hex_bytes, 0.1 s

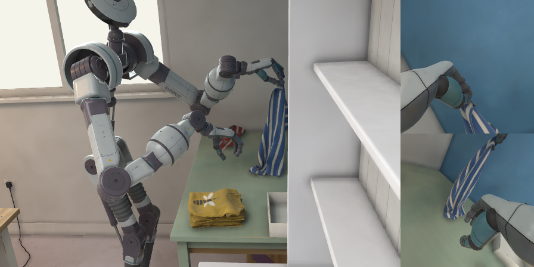R 82 755 1725, 21 98 5, 94 -21 25, 41, tips 21 27 154, 30 88 154, 6 88 155. L 337 461 1856, 69 72 4, -72 69 -4, 0, tips 18 -49 153, 29 -63 155, 6 -65 154. Base. Camera 1685, -2 35 94, 100 7 0

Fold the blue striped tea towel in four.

83284183181A7FB80AA938008008008008008008008008007A17ED89D7CE7FC802FFF800800800800800800800800800800800800
